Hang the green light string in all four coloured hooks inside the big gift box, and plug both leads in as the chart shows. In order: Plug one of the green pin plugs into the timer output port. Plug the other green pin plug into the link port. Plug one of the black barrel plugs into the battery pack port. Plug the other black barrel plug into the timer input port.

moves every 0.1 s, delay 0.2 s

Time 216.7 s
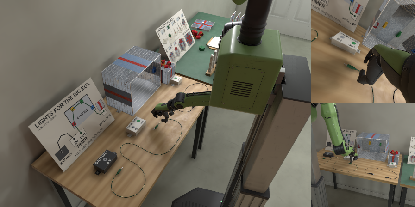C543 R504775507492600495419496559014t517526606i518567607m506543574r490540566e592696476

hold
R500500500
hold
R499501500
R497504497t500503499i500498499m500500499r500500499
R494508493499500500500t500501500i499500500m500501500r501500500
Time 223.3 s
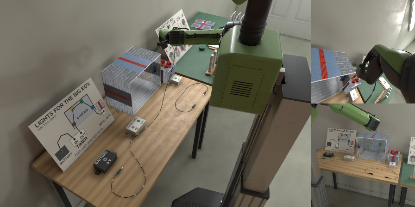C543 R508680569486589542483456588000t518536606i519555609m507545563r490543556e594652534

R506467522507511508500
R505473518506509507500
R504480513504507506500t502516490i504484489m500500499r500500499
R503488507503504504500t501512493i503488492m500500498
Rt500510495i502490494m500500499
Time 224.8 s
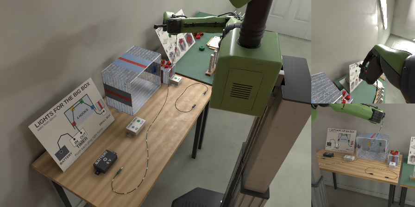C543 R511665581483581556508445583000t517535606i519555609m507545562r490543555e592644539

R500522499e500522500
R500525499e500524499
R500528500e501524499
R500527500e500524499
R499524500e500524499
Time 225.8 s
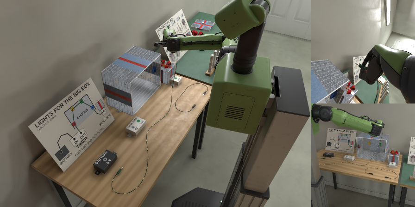C543 R511691581482581555508445583000t517535606i519555609m507545562r490543555e592668539

R499523500e500524500
R499523499e500524500
R500523499e500524500
R500524499e500524500
R500523500e500524500
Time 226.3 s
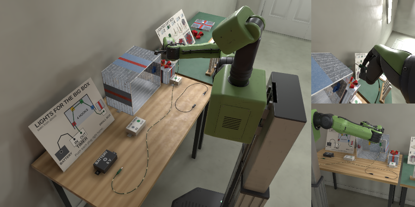C543 R511703581482581555508445583000t517535606i519555609m507545562r490543555e592681539

R499523500e499524500
R499523500e499524500
R499523499e500524500
R500524499e500524500
R500523499e500524500
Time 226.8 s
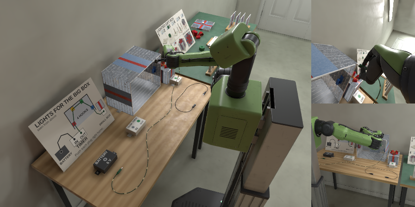C543 R511716581482581555508445583000t517535606i519555609m507545562r490543555e592693539

R499523500e499524500
R499522500e499524500
R500523500e500524500
R500524499e500523500
R500522499e500524500
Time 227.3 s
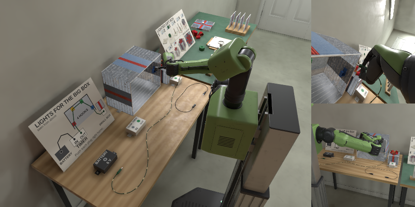C543 R511728581482581555508445583000t517535606i519555609m507545562r490543555e592706539

R499522500e499524500
R499521500e499524500
R500519500e499524500
R500515499e498521500
R500511499e499515500
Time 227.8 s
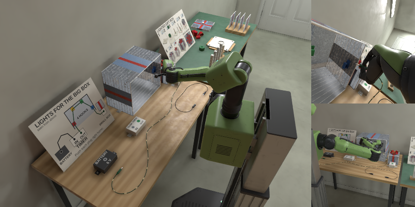C543 R511740581483581556508445583000t517535606i519555609m507545562r490543555e592718539

R500507499e500508500
R500503500
hold
hold
hold
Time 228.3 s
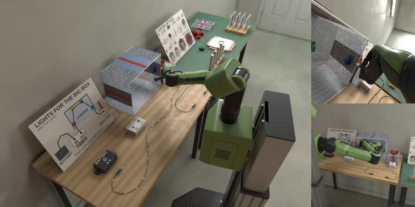C543 R511743581483581556508445583000t517535606i519555609m507545562r490543555e592722539

R498501502500498498500
R495501504501495497500
R491502506502492496500
R489503508503489494500t500509495i502489493
R487505510503487493500
R484505512504485492500t500510495i501488492r500500501
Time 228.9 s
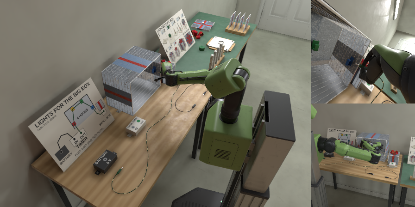C543 R508744583482581556498443582000t517535606i519555609m507545562r490543555e592720540

R483504512504484493500t501513493i499488492m500500501
R482503513504483494500t502515492i498487491
R480503514503483496500t503517490i501485489
R480503516502484498500t504519489i504482487
R481503516501485501500t504520487i504481485
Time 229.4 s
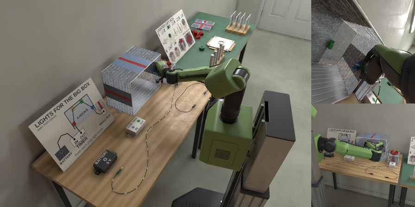C543 R499746590477580556468439573000t516535607i519555609m507545563r490543556e593716541

R482502515501487503500
R484503512502489502500
R487506509503492499500
R488507507503494499500
R488507506502496500500
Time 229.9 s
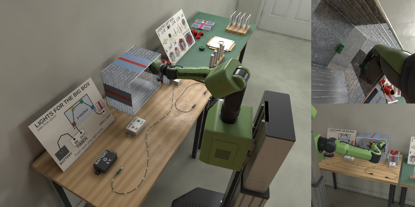C543 R490748597464578551452437561000t517535607i519555609m507545563r490543556e591723539

R488508506501497501500
R488508505501497502500
R486504505500496505500
R483500505499494508500
R483497504499494510500
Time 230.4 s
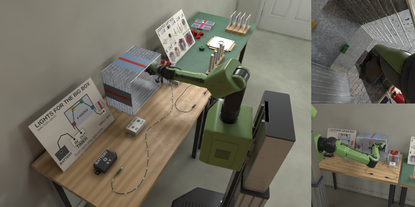C543 R483753600459576551448435556000t517535606i519555609m507545563r490543556e585734536

R485496502498494510500
R489496501499495508500
R493497501499497505500
R497497501500499503500
hold
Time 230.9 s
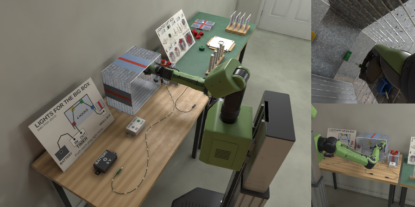C543 R476751601443569544454428552000t517535606i519555609m507545563r490543556e580738534

hold
R500500500500500500500
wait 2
R495497500500498504500
R490494500500495508500
R485490500499493512500
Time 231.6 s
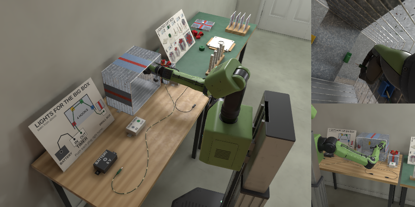C543 R475751601441568543455428552000t517535606i519555609m507545563r490543556e579739534

R482487500498491516500
R478484500498490520500
R476484499498489523500
R476484498497490524500
R477486497497491524500
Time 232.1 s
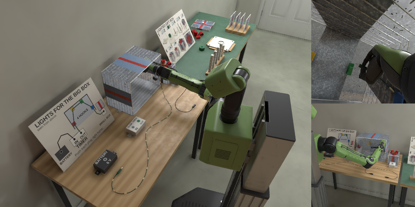C543 R465743601418549531469418548000t517535606i519555609m507545563r490543556e568743531

R477491495496492523500
R478497494496494521500
R481503494496497516500
R485508494496499510500
R492513496498501504500
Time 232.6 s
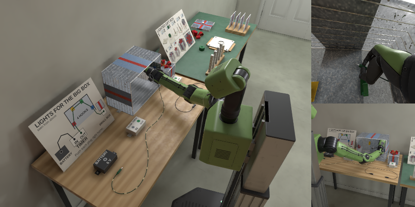C543 R452737598402513515497414551000t517535606i519555609m507545563r490543556e544741526

R497515499499503500500
R498516501501503497500
R498515501502504495500
R497515498505504494500
R496513496507504493500
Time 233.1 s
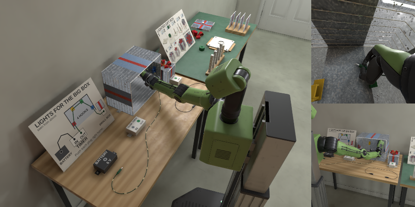C543 R450743597402508519503415552000t517535606i519555609m507545563r490543556e536737524

R495513493507502494500
R494508489506500496500
R492505485503497497500
R490502482500495499500
R489499481499495501500
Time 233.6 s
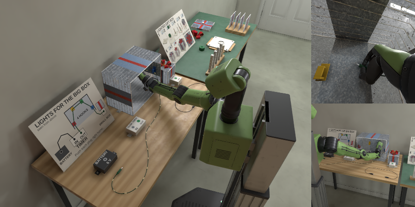C543 R448748594404513523498409542000t517535606i519555609m507545563r490544556e537741522

R489495480500494503500
R490489479500494504500
R489488477500494504500
R489488476501494504500
R489488475500494504500
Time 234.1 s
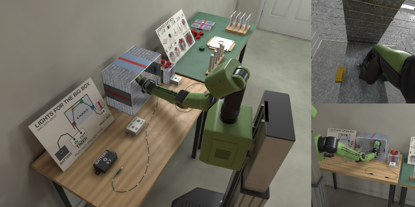C543 R442745583401510513497409542000t517535606i519555609m507545563r490543556e539746519

R488489474499494503500
R486492473498495502500
R485501476497497498500
R484512482495500494500
R488514488498503492500
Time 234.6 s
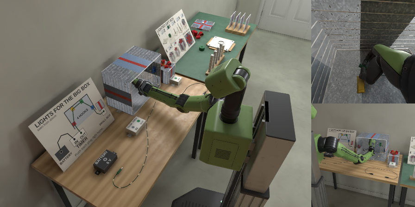C543 R435740569400505504497410543000t517536606i519555609m507545563r490543556e539751514

R493513490502504491500
R495513490502504491500
R495511490501502493500
R496506490497499498500
R498505489492496501500
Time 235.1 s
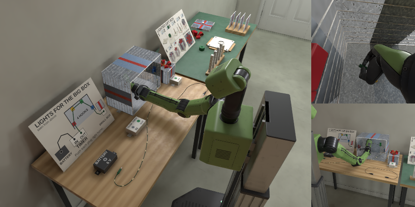C543 R430747563402519509487412545000t517536606i519555609m507545563r490543556e541756511

R502504490486494504500
R507504492482491505500
R512504494479490506500
R516503495477489507500t503519488i505481484r500500499
R516501498476489507500
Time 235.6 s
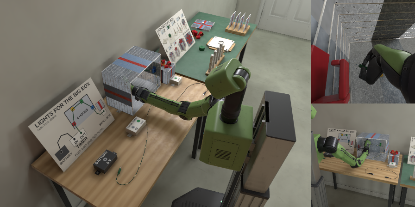C543 R432748557401515495485422561000t517536606i519555609m507545563r490543556e545759510

R515497499477490507500
R512497499478491505500
R509497500480493504500
R507498501485495503500
R505498501490496502500
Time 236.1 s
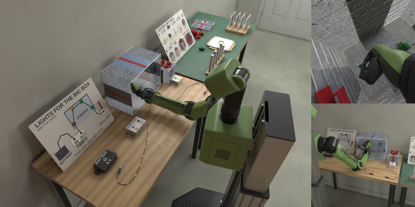C543 R439747555403498475479451585000t517535606i519555609m507545563r490543555e553760511

R502499500495498501500
hold
hold
R500500500500500500500
hold
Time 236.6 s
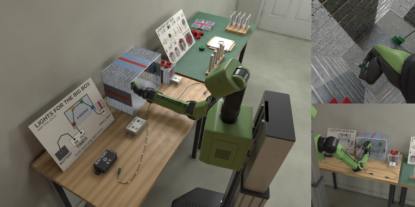C543 R441746555405491471476462589000t517535606i519555609m507545563r490543555e554760512

hold
hold
hold
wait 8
R501500501497499500500
R501500502494499501500
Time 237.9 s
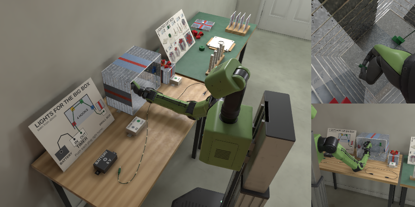C543 R441746556405491471476462589000t517535606i519555609m507545563r490543555e554760512

R502499502491498501500
R503499502488497501500
R504499502485497502500
R504499502484497503500
R504499500483496503500
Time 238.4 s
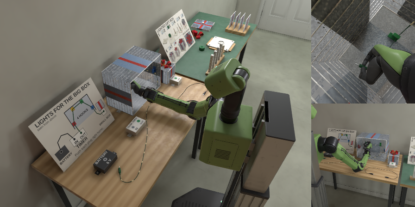C543 R442746557406484470473479594000t517535606i519555609m507545563r490543555e556760512

R504498498483496503500
R504497494483495504500
R504496490483495505500
R504495483484494505500
R503493477486493505500
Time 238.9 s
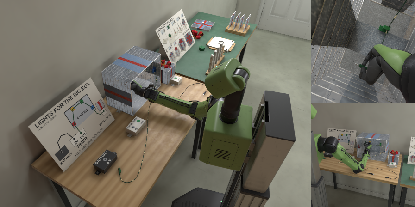C543 R445744555411467469466507594000t517535606i519555609m507545563r490543555e560761512

R504493474489493505500
R504493474491493505500
R506495477495494504500t503519489i505480483
R508497479498495502500
R510501484502497499500
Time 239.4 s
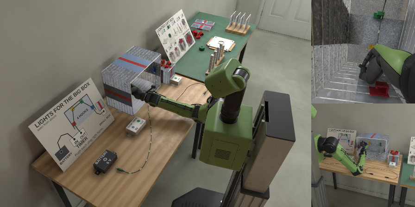C543 R447740542418454467454521586000t517535606i519555609m507545563r490543555e564765508

R512502489505498497500
R513502491505498496500
R513500492501498496500
R510500493495498497500
R508501494491497498500
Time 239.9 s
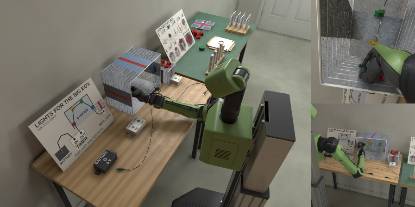C543 R453741536417459462451519585000t517535606i519555609m507545563r490544555e573765510

R507502494490497500500
R506502493490496502500
R507504491493495502500
R508505489497495503500
R509506488500494503500
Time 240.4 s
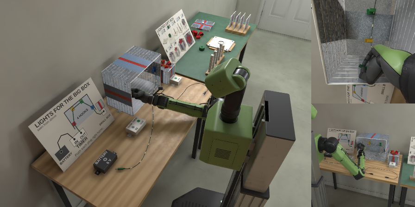C543 R458742534419454463447532578000t517535606i519555609m507545563r489544556e579764511

R511508489501494503500
R516509492502493503500
R519509491504493502500
R518508491504493501500
R515505492503494501500
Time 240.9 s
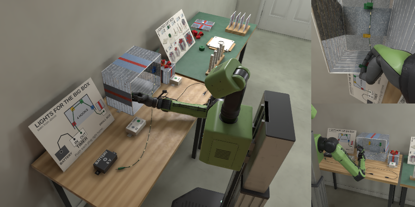C543 R465747528426452453436527572000t517535606i519555609m507545563r490543555e585763511

R509503495
R503501498501499500500
hold
hold
hold
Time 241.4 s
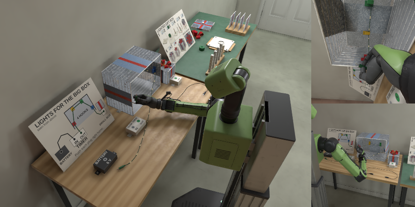C543 R469748525429453447432524570000t517535606i519555609m507545563r490543555e589762512

hold
hold
R500500500
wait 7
R503500497504500499500
R505500494509500499500
R509500490514499499500
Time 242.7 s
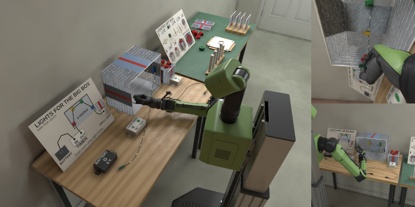C543 R469748525429454446432523570000t517535606i519555609m507545563r490543555e589761512

R511500487519498498500
R513500484523498498500
R513501482525498498500
R513501482526497499500
R512500483526497500500
